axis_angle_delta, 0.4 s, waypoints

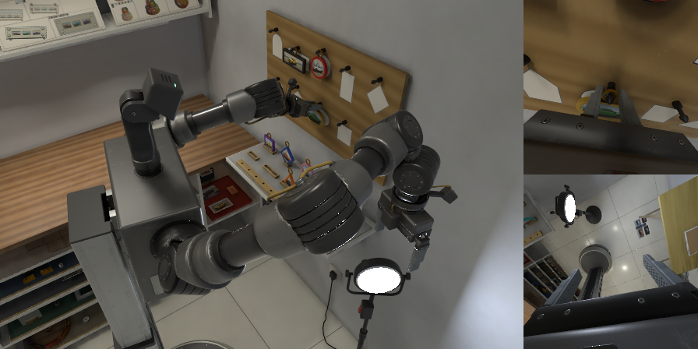R 503 -380 518, 0 0 -100, 0 -100 0, 110. L 732 418 388, 92 19 -33, 20 -98 2, 29. Base. Camera 29 -828 1209, 27 72 -63, 93 -37 -3

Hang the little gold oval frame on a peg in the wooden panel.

right position: -0.1 0.0 0.1
left position: 0.5 0.0 -0.6; rotation: 0.76 -0.64 -0.03 0.1; gripper: 0.0
base: 0.0 0.0 0.0
